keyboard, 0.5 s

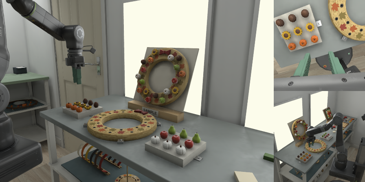R -291 190 1008, 0 100 -1, 55 -1 -84, 40. Base. Camera 384, 0 23 97, 100 0 0

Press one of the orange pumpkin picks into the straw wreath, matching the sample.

> a39 f85 w49 e19
